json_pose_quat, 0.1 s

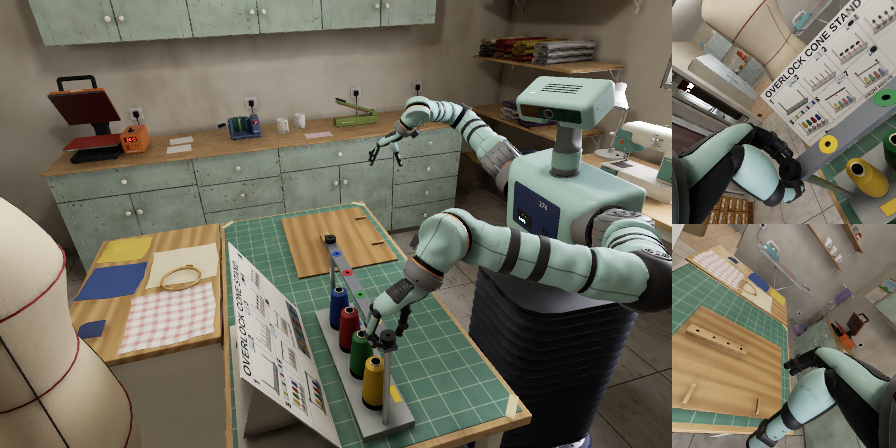R 400 -399 1142, 0 0 -100, 91 -42 0, 81, tips 13 -10 103, 18 89 104, 3 90 105. L 629 349 1118, 0 0 -100, -97 -23 0, 29, tips 12 -19 104, 20 -60 105, 5 -61 105. Base. Camera 791 816 1607, -15 -86 -48, -98 19 -4
{"right": {"position": [0.400, -0.399, 1.142], "rotation": [0.001, 0.843, 0.538, -0.002], "gripper": 0.081, "thumb": [0.013, -0.010, 0.103], "index": [0.018, 0.089, 0.104], "middle": [0.003, 0.090, 0.105]}, "left": {"position": [0.629, 0.349, 1.118], "rotation": [0.000, 0.785, -0.620, -0.002], "gripper": 0.029, "thumb": [0.012, -0.019, 0.104], "index": [0.020, -0.060, 0.105], "middle": [0.005, -0.061, 0.105]}, "base": [0.000, 0.000, 0.000]}

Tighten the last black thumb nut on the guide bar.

{"left": {"position": [0.631, 0.349, 1.119], "rotation": [0.001, 0.906, -0.423, -0.002], "gripper": 0.031, "thumb": [0.012, -0.017, 0.105]}}
